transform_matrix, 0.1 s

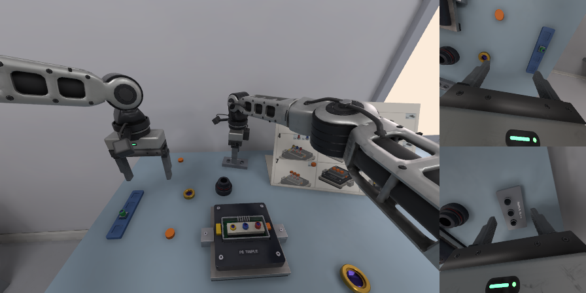R 607 -131 52, 0 0 -100, 95 -32 0, 72. L 441 140 122, 0 0 -100, 6 100 0, 92. Base. Camera 129 -11 385, 85 -10 -52, -12 -99 0
right matrix: 0.320 0.947 0.002 0.607 0.947 -0.320 -0.002 -0.131 -0.001 0.003 -1.000 0.052; gripper: 0.072
left matrix: -0.998 0.064 0.001 0.441 0.064 0.998 0.001 0.140 -0.001 0.001 -1.000 0.122; gripper: 0.092
base: 0.000 0.000 0.000

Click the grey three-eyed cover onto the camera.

right matrix: 0.321 0.947 0.001 0.607 0.947 -0.321 -0.002 -0.133 -0.002 0.002 -1.000 0.030
left matrix: -0.998 0.065 0.000 0.441 0.065 0.998 0.001 0.140 0.000 0.001 -1.000 0.122
